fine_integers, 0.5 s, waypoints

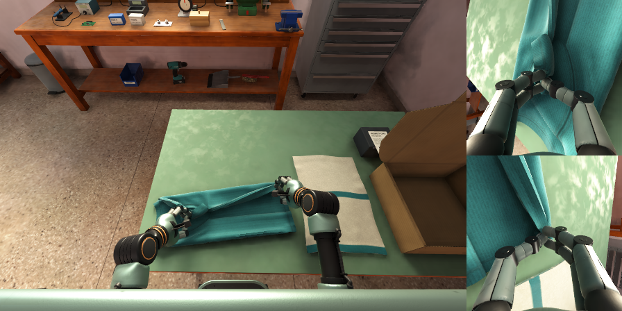R 476 -170 33, 59 23 -77, 80 -4 60, 0, tips 0 -4 141, 12 5 144, -12 6 144. L 363 158 37, 59 -27 -76, -80 -32 -51, 0, tips 0 4 141, 12 -6 144, -12 -6 144. Base. Head 0 54. Camera 123 0 729, 58 0 -81, 0 -100 0
47620,-17041,3261,18802,19610,8876,0,0,-387,14145,1152,495,14372,-1152,598,14432,36287,15796,3721,-22154,17226,-10063,0,0,421,14130,1151,-613,14447,-1152,-586,14450,0,0,0,10,9487

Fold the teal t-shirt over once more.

47894,-16989,3113,18802,19610,8873,0,0,1613,12841,1152,-1181,13483,-1152,-1231,13426,37680,15951,3479,-22153,17231,-10054,0,0,-1576,12833,1151,1245,13452,-1151,1266,13450,0,-15,-1,7,9487
